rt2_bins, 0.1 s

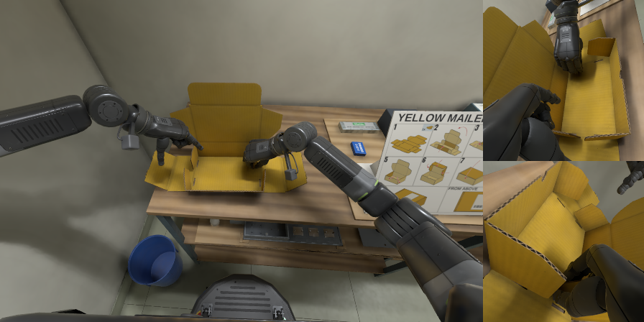R 500 -30 839, 26 3 -97, 5 100 4, 0, tips 16 40 124, 19 53 126, 5 51 124, -13 50 120, -27 52 109. L 444 188 959, -1 -1 -100, -51 86 0, 72, tips 15 12 123, 15 -106 124, 6 -44 74, -10 -40 66, -21 -39 59. Base. Head 2 50. Camera 76 3 1402, 62 2 -78, 3 -100 0

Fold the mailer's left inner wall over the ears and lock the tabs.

0 128 128 128 128 128 128 255 128 128 128 128 128 128 128 128 128 128 128 128 128 128 128 128 140 125 124 132 140 101 129 122 128 128 132 129 128 128 128 128 128 128 128 128 128 128 128 128 128 128
